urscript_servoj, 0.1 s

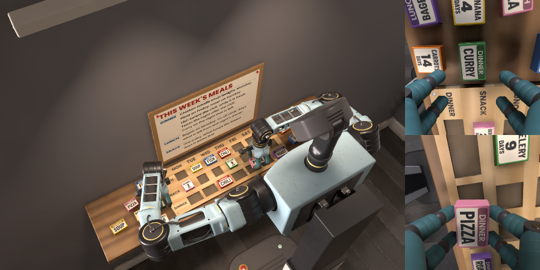R joints 61 25 -84 116 -117 95 -84, 336 -26 67, 0 -1 -100, 99 -15 0, 34, tips 19 -25 130, 19 25 131, -19 25 131, -19 -25 131. L joints 47 85 -67 111 -99 74 22, 385 404 64, -1 -1 -100, 100 -7 -1, 64, tips 19 40 131, 19 -40 131, -19 -40 131, -19 39 131. Torso joints 814. Base. Camera -305 565 1461, 51 -27 -82, -50 -87 -3
servoj([1.0568, 0.4440, -1.4721, 2.0193, -2.0421, 1.6602, -1.4624]) # right
rq_move(177) # right
set_thumb([0.019, -0.025, 0.130]) # right
set_index([0.019, 0.025, 0.131]) # right
set_middle([-0.019, 0.025, 0.131]) # right
set_ring([-0.019, -0.025, 0.131]) # right
servoj([0.8265, 1.4903, -1.1634, 1.9354, -1.7360, 1.2833, 0.3890]) # left
rq_move(110) # left
set_thumb([0.019, 0.040, 0.131]) # left
set_index([0.019, -0.040, 0.131]) # left
set_middle([-0.019, -0.040, 0.131]) # left
set_ring([-0.019, 0.039, 0.131]) # left
set_torso([0.814])
set_base([0.000, 0.000, 0.0000])

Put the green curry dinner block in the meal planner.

servoj([1.0594, 0.3934, -1.5126, 1.9622, -2.0624, 1.6149, -1.5915]) # right
rq_move(211) # right
set_thumb([0.019, -0.011, 0.126]) # right
set_index([0.019, 0.001, 0.122]) # right
set_middle([-0.019, 0.001, 0.122]) # right
set_ring([-0.019, -0.001, 0.122]) # right
servoj([0.7939, 1.4873, -1.1821, 1.8554, -1.7446, 1.2248, 0.3854]) # left
set_thumb([0.019, 0.039, 0.131]) # left
set_ring([-0.019, 0.040, 0.131]) # left
set_base([0.000, 0.000, 0.0001])
